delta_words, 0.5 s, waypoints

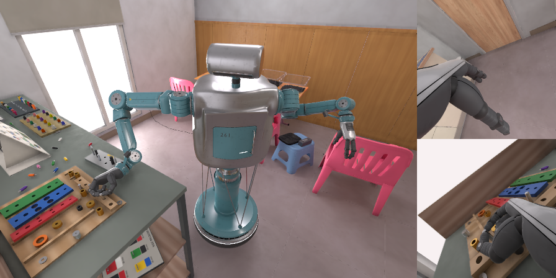R -429 627 538, 17 20 -96, -98 0 -18, 0, tips 18 36 106, 19 56 108, 6 44 65. L 652 626 826, 0 100 0, -3 0 100, 96, tips 15 12 123, 21 -106 124, 4 -106 125. Base. Camera 676, -1 56 83, 100 1 0

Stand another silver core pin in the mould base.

R left 1 down 4 away 5 open 1t501503498i501498499m500500500 L up 1 B500499500
